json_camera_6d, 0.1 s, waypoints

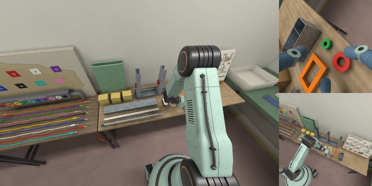R 393 92 799, 78 28 56, -57 67 47, 62, tips 0 -39 147, 34 20 146, -34 20 146. Base. Head -12 50. Camera 759, 0 -64 -77
{"arm": {"position": [0.393, 0.092, 0.799], "rotation": [0.249, 0.685, -0.685, -0.573, 0.674, 0.465], "gripper": 0.062, "thumb": [0.000, -0.039, 0.147], "index": [0.034, 0.020, 0.146], "middle": [-0.034, 0.020, 0.146]}, "base": [0.000, 0.000, 0.000], "head": [-0.208, 0.874]}

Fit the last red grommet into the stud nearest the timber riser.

{"arm": {"position": [0.403, 0.092, 0.811], "rotation": [0.141, 0.755, -0.641, -0.632, 0.567, 0.529], "gripper": 0.062, "thumb": [0.000, -0.039, 0.147], "index": [0.034, 0.020, 0.146], "middle": [-0.034, 0.020, 0.147]}, "base": [0.000, 0.000, 0.000], "head": [-0.198, 0.875]}
